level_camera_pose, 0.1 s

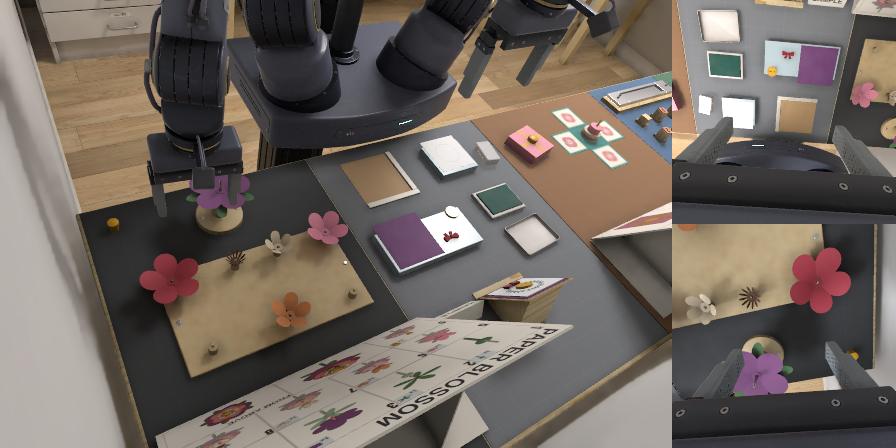R -94 556 455, 0 100 1, -93 0 -37, 90. L 317 369 600, 0 100 0, -88 0 -48, 110. Base. Camera 677, 16 77 62, 98 -20 0
R477639364500600501407500463090 L579592400500600500412500452110 B500500500

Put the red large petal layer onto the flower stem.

R472641352500600500404500472090
